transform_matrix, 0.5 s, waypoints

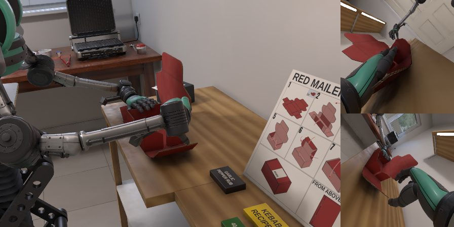R 483 -272 124, 44 44 -78, -4 88 47, 59, tips 15 7 125, 24 80 126, 6 80 125, -10 40 66, -21 39 59. L 465 128 -13, 19 -63 -75, -2 77 -64, 29, tips 56 -104 74, 26 -142 98, 4 -153 102, -17 -145 97, -40 -123 85. Base. Camera 199 -1184 543, 25 90 -36, 95 -30 -8
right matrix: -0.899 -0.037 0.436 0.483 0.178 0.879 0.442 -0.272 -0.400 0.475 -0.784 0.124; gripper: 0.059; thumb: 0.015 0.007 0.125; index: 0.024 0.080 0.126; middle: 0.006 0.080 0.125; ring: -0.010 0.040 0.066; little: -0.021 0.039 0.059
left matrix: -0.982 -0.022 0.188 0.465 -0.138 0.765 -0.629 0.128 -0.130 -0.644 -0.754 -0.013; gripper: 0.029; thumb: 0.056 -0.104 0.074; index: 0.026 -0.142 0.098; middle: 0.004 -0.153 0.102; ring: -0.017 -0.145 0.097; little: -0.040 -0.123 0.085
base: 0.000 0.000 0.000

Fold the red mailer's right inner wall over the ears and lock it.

right matrix: -0.869 -0.032 0.494 0.486 0.207 0.883 0.422 -0.298 -0.450 0.469 -0.760 0.106; gripper: 0.044; thumb: 0.015 0.016 0.124; index: 0.024 0.075 0.126; middle: 0.006 0.075 0.125; ring: -0.011 0.040 0.066; little: -0.021 0.039 0.060
left matrix: -0.983 -0.019 0.184 0.463 -0.129 0.781 -0.611 0.127 -0.132 -0.624 -0.770 -0.022; gripper: 0.026; thumb: 0.056 -0.104 0.075; index: 0.031 -0.137 0.103; ring: -0.018 -0.138 0.105
